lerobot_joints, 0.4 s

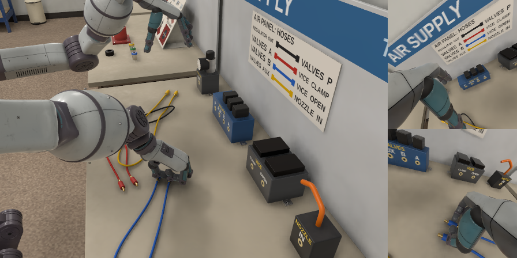R joints -9 129 28 118 70 -49 104, 721 -306 3, -3 22 -98, 85 -50 -14, 4, tips 24 40 133, 27 73 136, 8 55 93. L joints 118 11 -41 88 39 -115 45, 832 -13 312, 0 0 -100, -100 0 0, 119, tips 21 14 152, 30 -130 154, 6 -130 154. Torso joints 305. Base. Camera 515 -1001 678, 31 77 -56, 92 -38 -1
{"right_j1.pos": -8.8, "right_j2.pos": 129.3, "right_j3.pos": 27.7, "right_j4.pos": 118.4, "right_j5.pos": 69.5, "right_j6.pos": -49.0, "right_j7.pos": 104.1, "right_grip.pos": 3, "right_thumb_x.pos": 24.3, "right_thumb_y.pos": 39.7, "right_thumb_z.pos": 133.1, "right_index_x.pos": 26.7, "right_index_y.pos": 73.4, "right_index_z.pos": 135.5, "right_middle_x.pos": 8.2, "right_middle_y.pos": 54.6, "right_middle_z.pos": 92.9, "left_j1.pos": 117.8, "left_j2.pos": 11.2, "left_j3.pos": -41.1, "left_j4.pos": 87.8, "left_j5.pos": 39.3, "left_j6.pos": -115.2, "left_j7.pos": 44.7, "left_grip.pos": 100, "left_thumb_x.pos": 21.4, "left_thumb_y.pos": 13.5, "left_thumb_z.pos": 151.9, "left_index_x.pos": 29.9, "left_index_y.pos": -129.6, "left_index_z.pos": 153.6, "left_middle_x.pos": 5.8, "left_middle_y.pos": -130.1, "left_middle_z.pos": 154.5, "t1.pos": 305.0, "forward.pos": 0.0, "left.pos": 0.0, "turn_left.pos": 0.0}

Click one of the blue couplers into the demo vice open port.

{"right_j1.pos": -9.1, "right_j2.pos": 129.3, "right_j3.pos": 27.7, "right_j4.pos": 118.4, "right_j5.pos": 69.2, "right_j6.pos": -48.9, "right_j7.pos": 104.3, "right_grip.pos": 0, "right_thumb_x.pos": 24.3, "right_thumb_y.pos": 44.4, "right_thumb_z.pos": 133.0, "right_index_x.pos": 27.9, "right_index_y.pos": 67.1, "right_index_z.pos": 135.6, "right_middle_x.pos": 8.2, "right_middle_y.pos": 54.2, "right_middle_z.pos": 93.1, "left_j1.pos": 117.8, "left_j2.pos": 11.2, "left_j3.pos": -41.1, "left_j4.pos": 87.7, "left_j5.pos": 39.3, "left_j6.pos": -115.1, "left_j7.pos": 44.7, "left_grip.pos": 100, "left_thumb_x.pos": 21.4, "left_thumb_y.pos": 13.5, "left_thumb_z.pos": 151.9, "left_index_x.pos": 29.9, "left_index_y.pos": -129.6, "left_index_z.pos": 153.6, "left_middle_x.pos": 5.8, "left_middle_y.pos": -130.1, "left_middle_z.pos": 154.5, "t1.pos": 305.0, "forward.pos": 0.0, "left.pos": 0.0, "turn_left.pos": 0.0}
